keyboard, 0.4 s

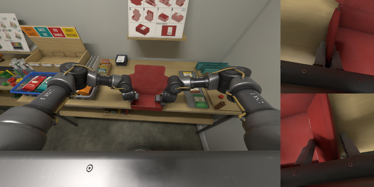R 157 642 390, -5 92 38, 99 9 -8, 58. L -60 646 432, 5 88 48, 100 0 -9, 9. Base. Head 0 54. Camera 1533, 0 81 59, 100 0 0

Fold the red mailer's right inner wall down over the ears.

R> d14 f2 w6 i3 e1 l3 x45 L> x9
